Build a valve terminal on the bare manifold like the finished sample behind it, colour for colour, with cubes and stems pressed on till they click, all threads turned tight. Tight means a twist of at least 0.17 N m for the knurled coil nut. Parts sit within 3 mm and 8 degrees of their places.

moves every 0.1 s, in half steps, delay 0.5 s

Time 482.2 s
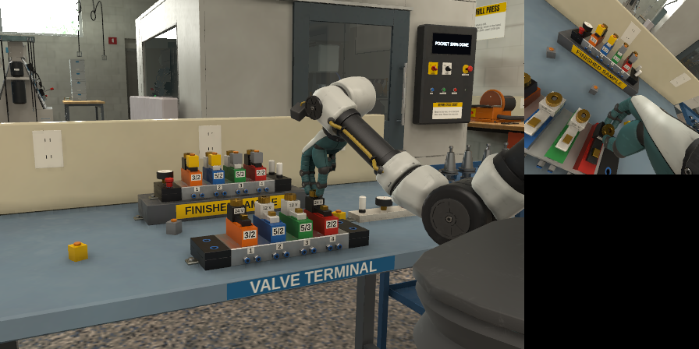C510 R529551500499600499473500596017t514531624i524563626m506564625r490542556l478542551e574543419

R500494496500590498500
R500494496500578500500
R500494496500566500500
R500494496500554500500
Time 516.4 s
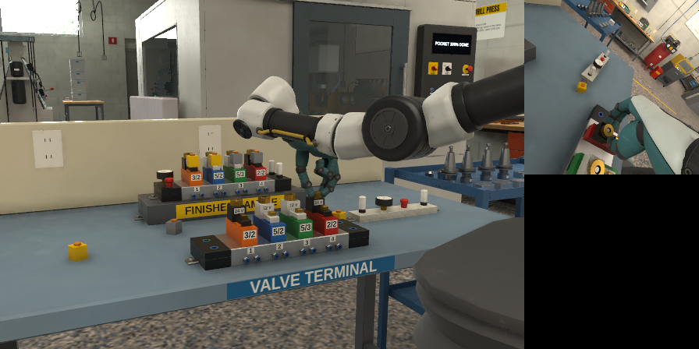C510 R529552500501600499592500540018t505531622i523566625m507564624r490543556l478541551e553515426

R500496496502448500500
R500496498500472500500
hold
Rm500500501
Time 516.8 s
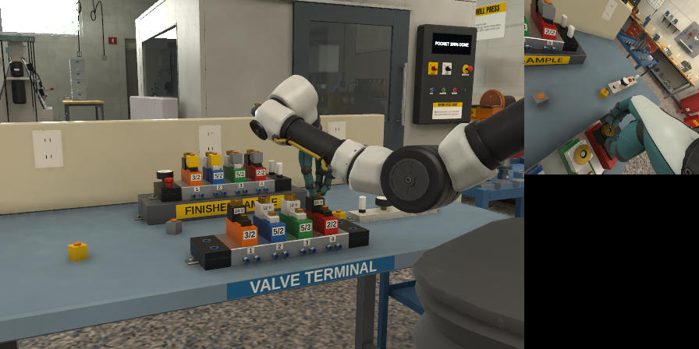C510 R529552500500600500556500583022t507529622i523568625m506565624r490543556l478541551e559531419

hold
Rt507498502i500498500m500501502r500498505l500498504
Rt508501502i500496500m500497501r500497510l501498508
Rr500498509
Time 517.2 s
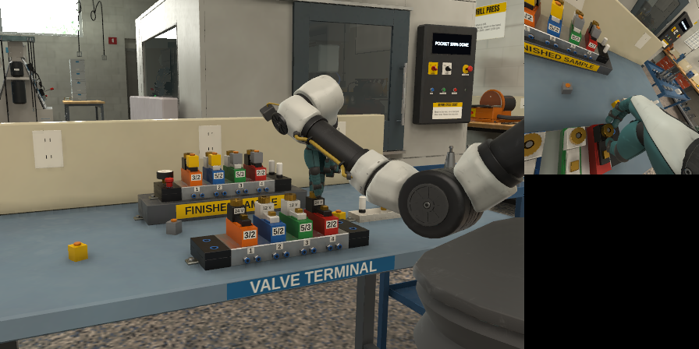C510 R529552500500600500521500598022t507529622i523567625m506565623r490543556l478541551e564538416

Rt502504501i500496500m500496500
Rt501504499i500498499m500498499
Rt502513496i499494498m499494497r500501498l500500498
Rt502521493i499490497m499490496r500500497
Rt502521493i499490497r500500497l501500497
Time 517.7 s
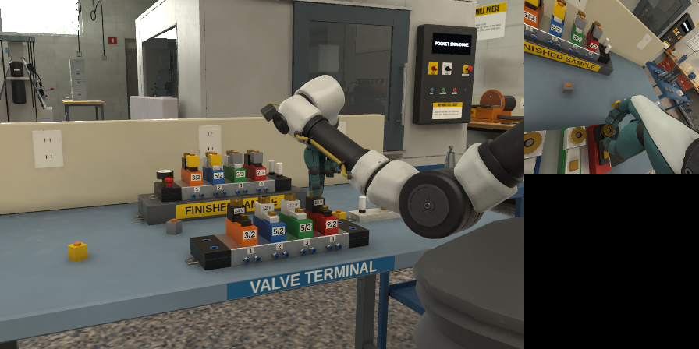C510 R529552500500600500520500598022t513528624i523566625m506566625r490540561l478539555e565538416

R500496496t502521493i498488497m500490497r500500497
R498496496500518500500m500490496r500500497l501501498
R498496496500542500500r500500497l500500498
R498496498500566500500r500500497l500500498
R500498496500580500500
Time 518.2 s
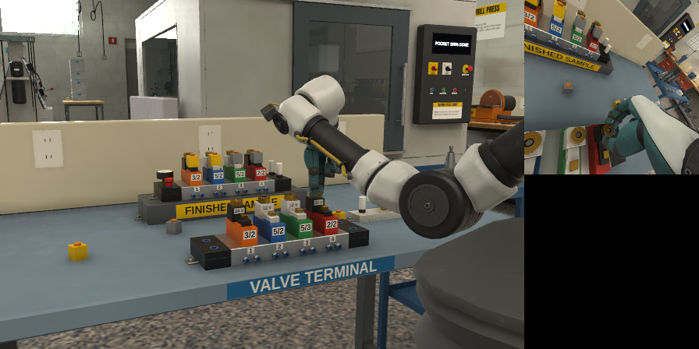C510 R529552500500600500520500598017t515531624i524564625m506563625r490540564l479539558e565538416

R500496496500586500500t507520494i499491497r500501498l500501498
R502496496500586500500t510518494i499492497r500501498
R504496496500578500500t512516495i498494497l500501498
R502496496500564500500t514514496i497494498m500489496r499501499
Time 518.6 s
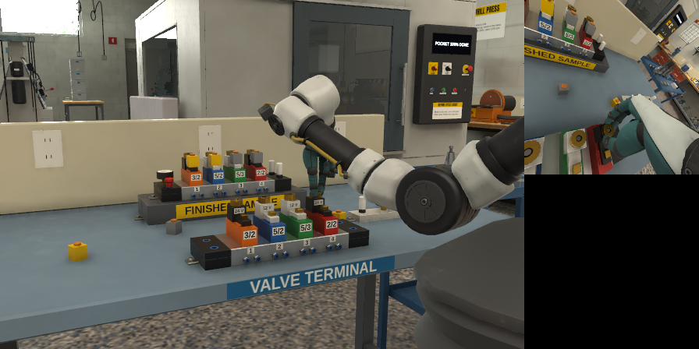C510 R529552500500600500533500594016t513531624i523563625m506563625r490540560l479540555e563536417

R498496498500556500500i497492498m500492497l500501499
R498494500500542500500t515514496i498490497r500501499
R498494502500522502500m499496498r500502499
Rt515512497
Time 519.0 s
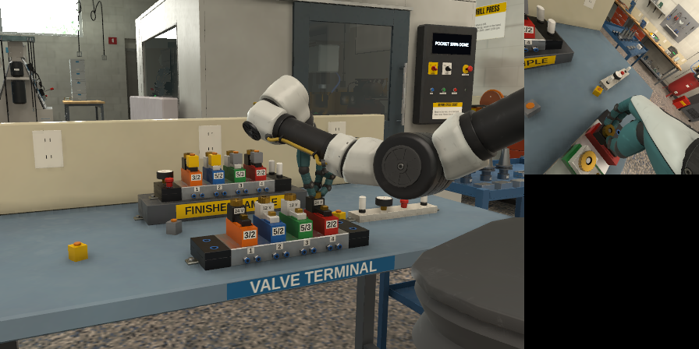C510 R528552500500600500575500566015t507533623i525561625m506564625r490541558l479540553e555523423

Rt515511497i498491497m500498499
Rt515510497i498490497
Rt512508498i498492497
R498494504502496502500t504503500i499497499m500499500
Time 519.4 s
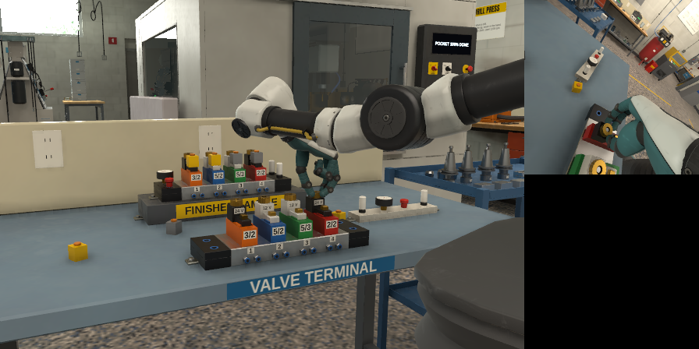C510 R529552499501600500597499525012t508534623i524564625m506559624r490542557l478542551e551507429

R496494504502490502500t500499500i500501500m499501500
R496494502500472502500t501497500i500503500m499503500
R496496502500452502500t502495500i500505500m500505500
R500496498500438500500t505494501i500505500m501506500r500500503l500499501
R502496496502426500500t507493501i500502500m501506500r500500504l501498505
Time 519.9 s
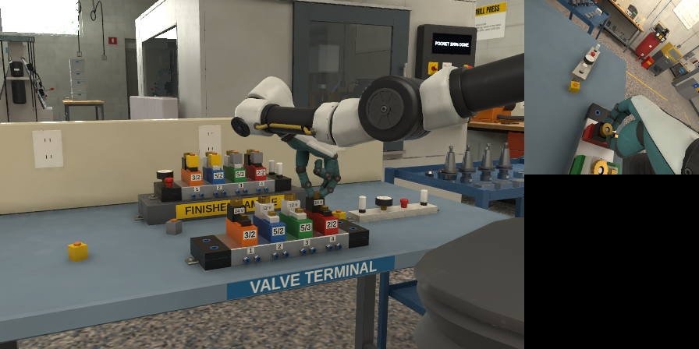C510 R529552499501600500598499522012t508534623i524563625m506559624r490543556l478542551e551506429

R501496494502418500500t506496501m501504501r500499504l500499504
R502496496500414500500m500501501r500498506l501498504
R502496496500418500500r500498504l501498503
R502496498502430500500r500498503l501499503
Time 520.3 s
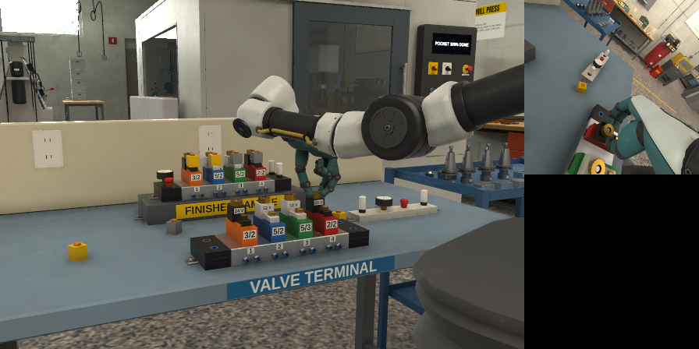C510 R528552500500600500592500539020t507530623i524567625m505564624r490543556l478542551e553515427

R500496498502446500500r500500502
R500496498500468500500r500500502
Rl500500501
R500498496
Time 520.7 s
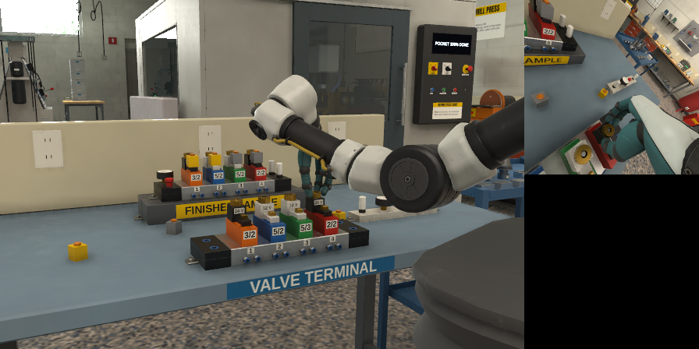C510 R528552500500600500557500582030t514524624i524569625m506569625r490542561l478540555e559531419

hold
Rl500501501
hold
Rt500504500i500495500m500495500
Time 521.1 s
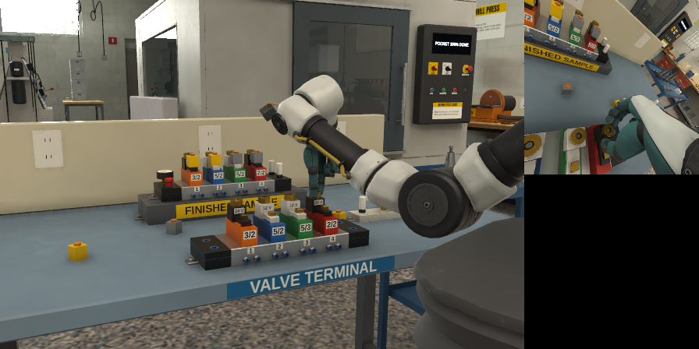C510 R529552500500600500521500598029t515524624i524569625m506569625r490541565l479539558e564538416

hold
Rt500504500i500495500m500495500
Rt500503500i499500500m500500499
Rt500503501
Rt501504499i499496499m500496499
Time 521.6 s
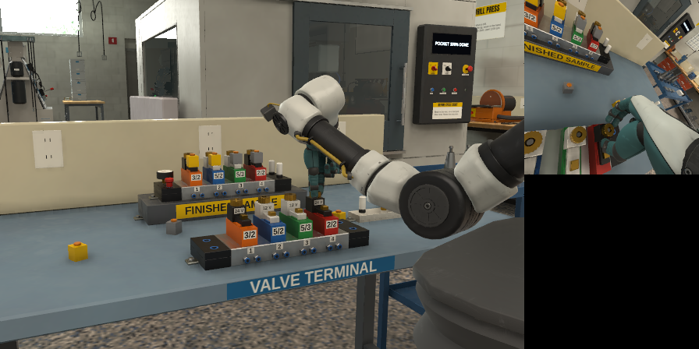C510 R529552500500600500520500598029t515525624i524569625m506568625r490541566l479539560e565538416

Rt502513496i499490498m500491498r500500498l500500498
Rt502522492i498486496m500486495r500500497l501500497
Rt502524491i498486495m499487494r500500497
Rt502525490i498485495m499486494r500500497l501501497
R500496496500506500500m499487495r500500497
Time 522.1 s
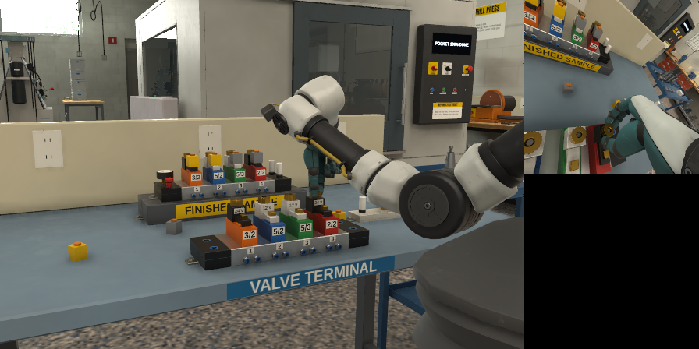C510 R529552500500600500520500598020t515530625i523565625m506565625r490541566l479539560e565538416

R500496496500528500500r500500497l500500498
R500496498500552500500t503524491m500487495r500500497l500500498
R498496498500570500500
R500496498500582500500t504518494i498489497m500490496r500501497l500501498
R502496496500586500500t507517494i498491497l500501498
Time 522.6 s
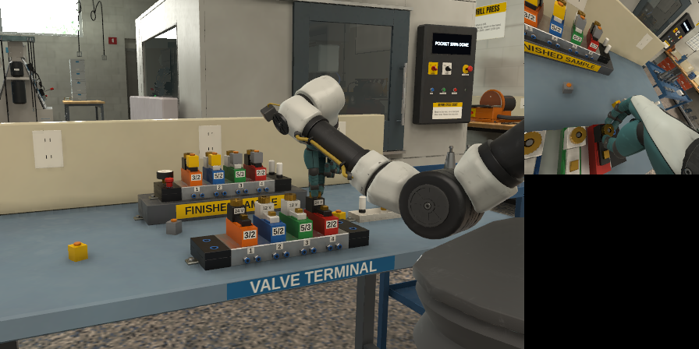C510 R529552500500600500520500598016t515531624i524563625m505562625r490540562l479540557e565538416

R502496496500584500500t510516495i498493498m500490496l500501498
R502494496500574500500t512513497i498494498m500491497r499501499
R500494498500560500500t513511497
R498496500500552500500t514509498i498493498m500494498r500501499
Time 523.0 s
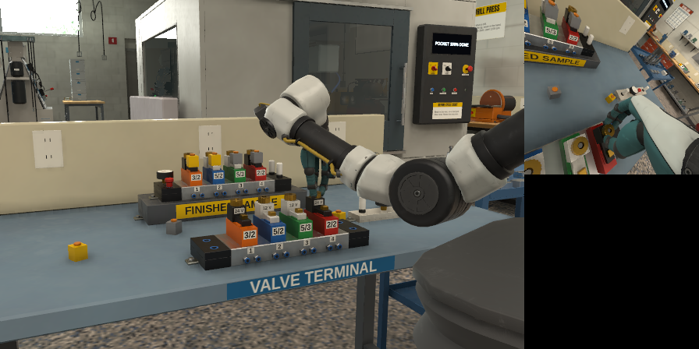C510 R528552500500600500550500587015t511532623i524562625m506563625r490540559l479540554e560533418

R498494500500536502500t513508499i498493498m500497499r500501499
Rt513507499i498494498m500499499
Rt510507498
Rt508508498i498493498
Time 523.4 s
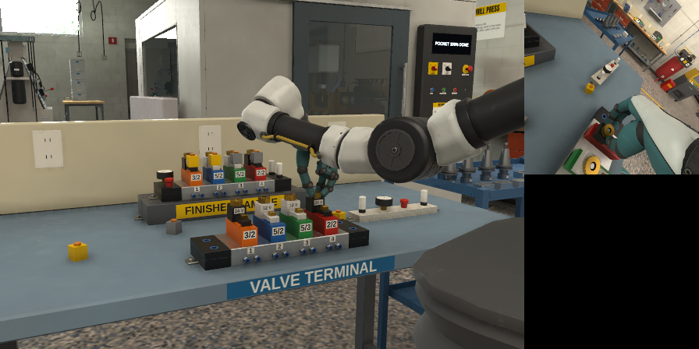C510 R529552500500600500586500551014t507533623i525562625m506562625r490541557l478541552e554518425

Rt508511497i498491497m500497499
Rt505508498i499494498m500498499
Rt501501500i500499500m500499500
Rt500498500i500502500m500502500
